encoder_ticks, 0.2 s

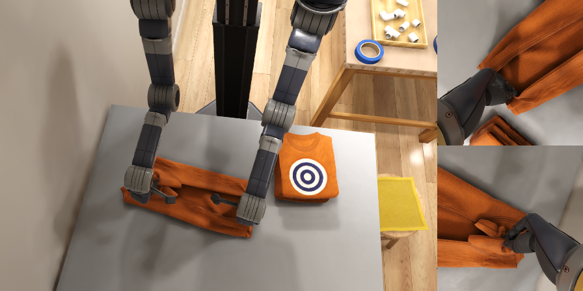R joints -4 31 4 67 -13 -104 21, 466 -216 821, -64 10 -76, 67 -42 -61, 0, tips 16 39 125, 22 52 126, 7 50 125, -12 47 122, -27 49 110. L joints -14 41 3 49 -2 -99 3, 481 104 811, -71 10 -69, -69 10 72, 0, tips 13 -51 123, 23 -50 126, 4 -50 126, -13 -47 122, -28 -49 109. Torso joints 639. Base. Camera 739 56 1890, -38 -6 -92, -13 99 -1
2006,2403,2094,2807,1905,869,2288,0,16,39,125,22,52,126,7,50,125,-12,47,122,-27,49,110,1892,2511,2087,2606,2027,925,2081,0,13,-51,123,23,-50,126,4,-50,126,-13,-47,122,-28,-49,109,639,0,0,2048

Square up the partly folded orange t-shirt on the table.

2007,2406,2094,2806,1904,868,2287,0,19,73,107,19,34,118,5,45,121,-13,53,123,-28,54,111,1892,2515,2087,2604,2026,924,2081,0,19,-74,109,20,-34,118,4,-44,121,-14,-53,123,-30,-55,110,639,0,0,2048
